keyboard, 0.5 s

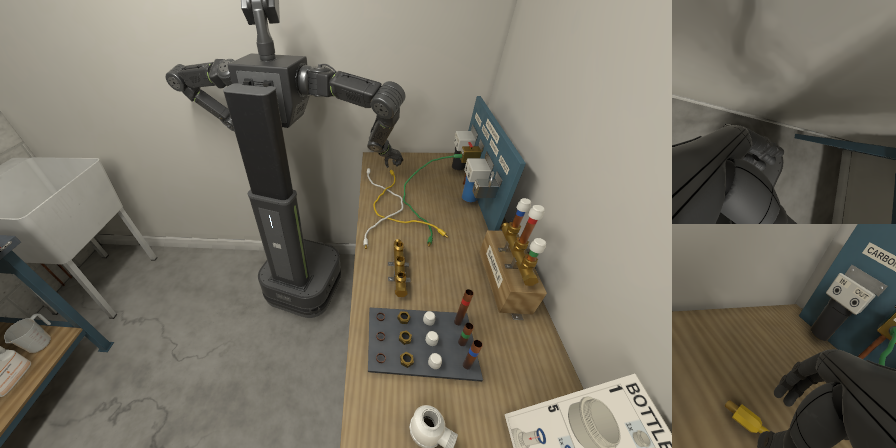R 235 803 1329, 0 98 21, 97 -5 24, 33, tips 13 17 105, 20 62 105, 5 62 105, -9 34 55, -18 32 50. L -394 756 1507, 86 28 -42, 3 -86 -51, 81, tips 13 10 103, 18 -89 104, 3 -90 105, -11 -90 102, -24 -88 86. Base. Camera 1723, -3 66 75, 100 5 0

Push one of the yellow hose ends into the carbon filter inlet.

R> d8 f49 w19 e5 x1
